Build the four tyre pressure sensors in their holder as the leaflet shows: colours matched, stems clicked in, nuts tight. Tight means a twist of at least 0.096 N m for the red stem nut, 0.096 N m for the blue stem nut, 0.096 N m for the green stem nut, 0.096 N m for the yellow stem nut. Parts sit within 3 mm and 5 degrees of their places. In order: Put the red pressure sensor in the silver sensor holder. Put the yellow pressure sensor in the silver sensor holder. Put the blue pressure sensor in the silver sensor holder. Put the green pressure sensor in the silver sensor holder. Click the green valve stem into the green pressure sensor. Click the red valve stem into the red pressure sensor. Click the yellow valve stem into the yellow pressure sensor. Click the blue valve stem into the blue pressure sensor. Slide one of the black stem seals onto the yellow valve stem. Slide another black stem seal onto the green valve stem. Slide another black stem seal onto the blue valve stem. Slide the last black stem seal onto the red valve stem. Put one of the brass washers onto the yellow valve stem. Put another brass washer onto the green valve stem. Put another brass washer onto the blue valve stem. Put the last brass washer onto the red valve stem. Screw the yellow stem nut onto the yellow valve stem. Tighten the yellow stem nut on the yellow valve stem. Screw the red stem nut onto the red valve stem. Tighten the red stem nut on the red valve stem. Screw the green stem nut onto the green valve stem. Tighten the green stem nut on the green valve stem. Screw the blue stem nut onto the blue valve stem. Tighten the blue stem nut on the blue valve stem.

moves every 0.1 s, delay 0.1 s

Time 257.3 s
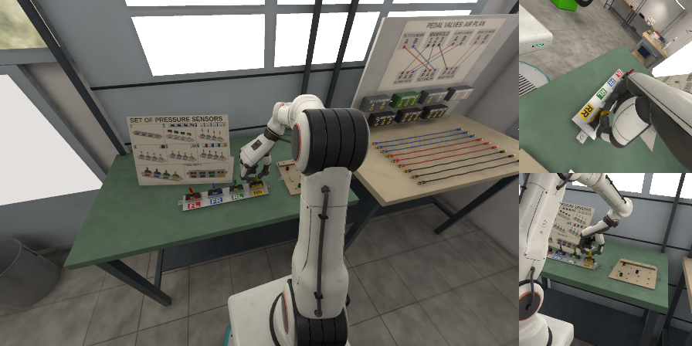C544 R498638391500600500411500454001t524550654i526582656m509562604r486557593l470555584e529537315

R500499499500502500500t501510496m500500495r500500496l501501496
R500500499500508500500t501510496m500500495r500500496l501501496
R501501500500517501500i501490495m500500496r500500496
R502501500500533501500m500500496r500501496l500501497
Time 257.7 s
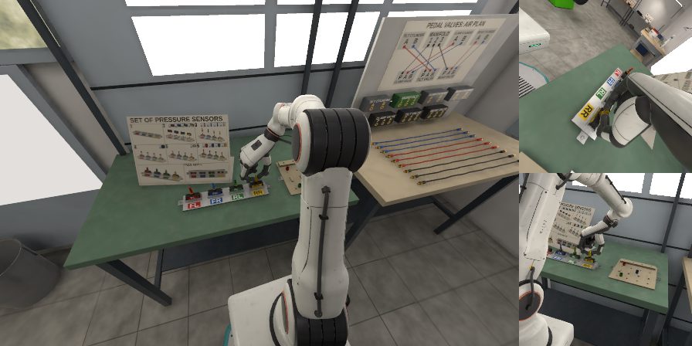C544 R498638391500600500408500462000t524551654i527581656m509562598r486557587l470556578e530536312

R502500499501547500500m500500496r500501496l500501497
R502499499501550500500i502490496m500500496r499501496l500501497
R503499499502549500500m500500496r499501496l500501497
R502499499502542500500
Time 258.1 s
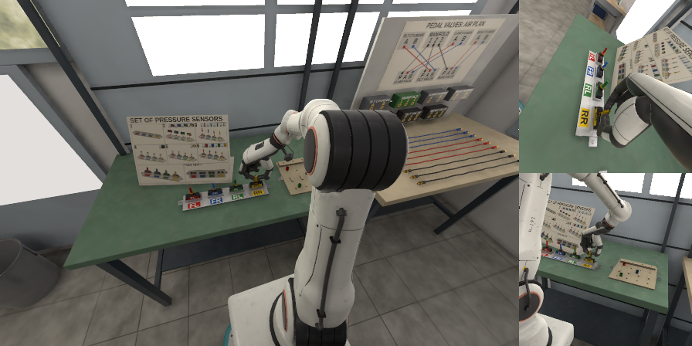C544 R498639391500600498404501528000t524552653i526581656m509562593r486558583l470558575e531529293

R502499498502534500500m500502498r500502498l500501498
R502500498502530500500
R501500498502529499500
R501500498502523499500m500501499r499502499
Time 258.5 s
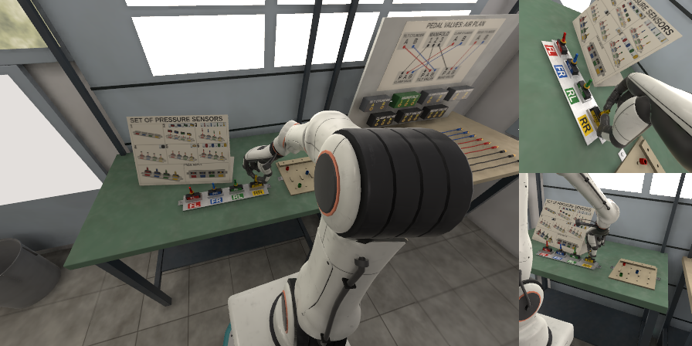C544 R499639391499600498431500572000t524552654i526581656m509563590r486559580l469559573e530527279

R501500499501518499500
R501500499501516499500
R500500499501515499500
R500499499500514500500
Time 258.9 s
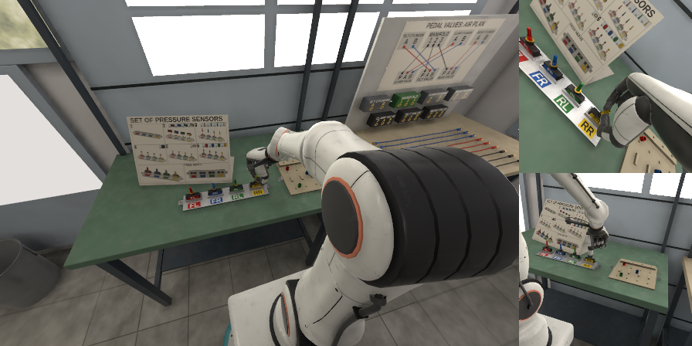C544 R500639391500600499454500589000t524552654i526581656m509564589r485561580l469559572e531527273

R500499499500514500500
R500500499500515499500
R500500499500515499500
R500500499500514500500
